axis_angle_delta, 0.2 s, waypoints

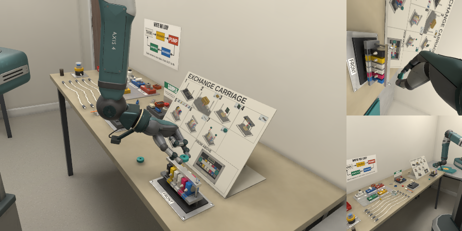R 134 -510 135, -43 -68 -59, 85 -53 1, 11, tips 15 28 125, 15 63 126, 6 45 63. Base. Camera -479 -528 541, 90 8 -42, 12 -99 7

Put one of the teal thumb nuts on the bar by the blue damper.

position: -3.5 -4.3 -1.4; rotation: 0.00 0.00 -1.00 3.4; gripper: 0.0; thumb: 0.1 1.0 -0.2; index: 0.1 -0.9 -0.2; middle: 0.0 0.0 0.0
base: 0.0 0.0 0.0
